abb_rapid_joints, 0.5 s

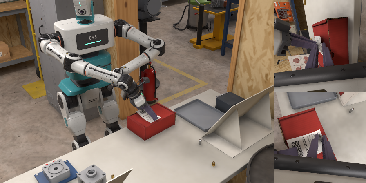R joints 88 0 -102 34 121 -54 -42, 671 64 914, 22 51 -83, 92 -38 1, 13. L joints 80 19 -109 108 8 -86 20, 582 45 921, 91 2 -42, -42 -5 -91, 13. Torso joints 362. Base. Camera 1757 -737 1812, -73 47 -49, 55 84 -2
T_ROB_R: MoveAbsJ [87.9,-0.5,-102.4,34.4,120.6,-54.0,-41.6], vmax, fine, tool0;
T_ROB_R: g_MoveTo 13.0;
T_ROB_L: MoveAbsJ [79.8,19.2,-108.8,107.6,8.3,-85.7,19.9], vmax, fine, tool0;
T_ROB_L: g_MoveTo 13.1;
Set_torso [362.2];
Set_base [0.0,0.0,0.0];

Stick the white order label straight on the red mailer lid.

T_ROB_R: MoveAbsJ [87.0,-1.2,-102.4,32.9,120.7,-54.2,-42.5], vmax, fine, tool0;
T_ROB_R: g_MoveTo 13.1;
T_ROB_L: MoveAbsJ [79.5,18.7,-109.2,113.0,8.1,-91.6,21.2], vmax, fine, tool0;
Set_torso [364.7];
